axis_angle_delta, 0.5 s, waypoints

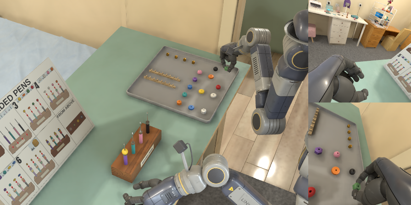R 257 -515 45, 0 0 -100, 64 -77 0, 5, tips 15 32 125, 16 60 125, 6 43 71, -10 40 63, -21 39 57. L 526 190 160, 73 -37 -57, -45 -89 0, 25, tips 15 -27 124, 21 -66 125, 4 -67 125, -12 -67 122, -27 -69 109. Base. Camera 393 808 1111, 9 -71 -70, -99 -12 0

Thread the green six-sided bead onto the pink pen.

right position: 6.0 8.8 5.0; rotation: 0.03 0.00 1.00 13.6; gripper: 0.0; thumb: 0.0 0.6 -0.1; index: 0.0 -0.5 -0.1; middle: 0.0 0.0 -0.4; ring: 0.0 0.0 -0.1; little: 0.0 0.1 -0.3
left position: 0.0 0.0 0.0; gripper: 2.5; thumb: 0.0 0.0 0.0; index: 0.0 -0.1 0.0; middle: 0.0 0.0 0.0; ring: 0.0 0.0 0.0; little: 0.0 0.0 0.0
base: 0.0 0.0 0.0
